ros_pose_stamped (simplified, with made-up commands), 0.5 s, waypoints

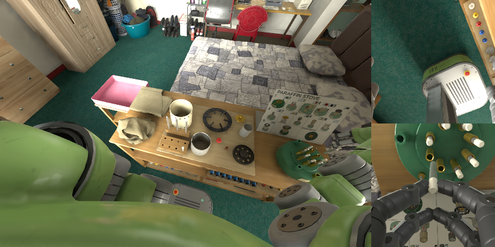R 508 -624 237, 13 1 -99, 0 100 1, 4, tips 18 -9 146, 18 11 146, -18 5 145, -18 -6 145. L 83 526 60, 0 0 -100, 87 -50 0, 126, tips 18 74 147, 18 -74 147, -18 -74 147, -18 74 147. Base. Camera 99 16 787, 51 14 -85, 26 -97 0
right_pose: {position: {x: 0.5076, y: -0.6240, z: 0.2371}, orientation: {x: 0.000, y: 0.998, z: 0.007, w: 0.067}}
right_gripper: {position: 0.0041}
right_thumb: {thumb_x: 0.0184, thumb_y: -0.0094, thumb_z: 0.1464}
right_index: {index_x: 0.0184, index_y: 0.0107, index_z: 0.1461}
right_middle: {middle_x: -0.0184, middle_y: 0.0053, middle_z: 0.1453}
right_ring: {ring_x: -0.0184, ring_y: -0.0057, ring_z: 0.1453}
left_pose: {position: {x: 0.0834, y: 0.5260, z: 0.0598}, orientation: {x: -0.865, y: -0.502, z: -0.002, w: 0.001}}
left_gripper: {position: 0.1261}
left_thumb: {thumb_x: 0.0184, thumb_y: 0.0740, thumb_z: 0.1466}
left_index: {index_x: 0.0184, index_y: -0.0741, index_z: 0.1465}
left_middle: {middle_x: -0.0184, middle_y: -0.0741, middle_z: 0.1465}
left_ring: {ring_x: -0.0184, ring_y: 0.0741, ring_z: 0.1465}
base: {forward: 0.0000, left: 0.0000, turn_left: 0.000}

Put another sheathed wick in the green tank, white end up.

right_pose: {position: {x: 0.5071, y: -0.6305, z: 0.2219}, orientation: {x: 0.001, y: 0.997, z: 0.001, w: 0.071}}
right_gripper: {position: 0.0000}
right_thumb: {thumb_x: 0.0184, thumb_y: 0.0016, thumb_z: 0.1413}
right_index: {index_x: 0.0184, index_y: -0.0055, index_z: 0.1389}
right_middle: {middle_x: -0.0184, middle_y: -0.0079, middle_z: 0.1390}
right_ring: {ring_x: -0.0184, ring_y: 0.0076, ring_z: 0.1389}
left_pose: {position: {x: 0.0833, y: 0.5266, z: 0.0595}, orientation: {x: -0.865, y: -0.502, z: -0.001, w: 0.001}}
base: {forward: 0.0001, left: 0.0002, turn_left: 0.000}
